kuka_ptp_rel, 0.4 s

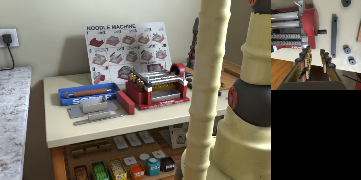R joints 22 -1 25 100 14 63 -34, 480 -115 145, -3 24 -97, 8 -97 -24, 25. Torso joints 120. Camera -359 430 432, 87 -30 -38, -32 -95 0

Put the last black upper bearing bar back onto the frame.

PTP_REL {A1 5.13, A2 3.94, A3 3.58, A4 -0.08, A5 0.13, A6 -6.34, A7 -6.53}
